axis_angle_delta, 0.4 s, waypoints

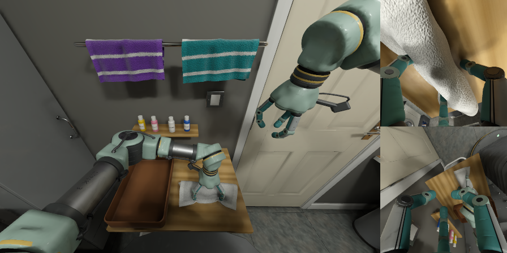R 435 -256 370, 21 0 -98, -48 87 -10, 36, tips 0 -26 147, 22 13 146, -22 13 147. L 424 -79 20, 0 0 -100, 100 -1 0, 103, tips 0 45 146, 58 -33 147, -58 -33 147. Base. Head 0 35. Camera 114 -2 598, 82 0 -58, 0 -100 0

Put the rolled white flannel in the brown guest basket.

right position: 0.0 0.0 0.0; gripper: 3.6; thumb: 0.0 0.0 0.0; index: 0.0 0.0 0.0; middle: 0.0 0.0 0.0
left position: 0.0 0.0 0.0; gripper: 10.0; thumb: 0.0 -0.5 0.2; index: 0.0 0.0 0.0; middle: 0.0 0.0 0.0
head: -0.1 0.0
